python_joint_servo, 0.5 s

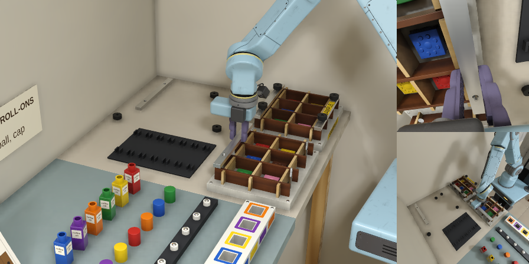R joints 7 34 26 114 -36 43 -74, 508 101 73, 0 0 -100, 99 13 0, 17. Torso joints 455. Camera -123 1366 855, 45 -75 -48, -86 -52 1
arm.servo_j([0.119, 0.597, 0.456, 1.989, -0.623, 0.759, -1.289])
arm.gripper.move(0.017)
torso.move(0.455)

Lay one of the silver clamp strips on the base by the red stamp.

arm.servo_j([0.110, 0.612, 0.445, 1.995, -0.629, 0.732, -1.270])
arm.gripper.move(0.000)
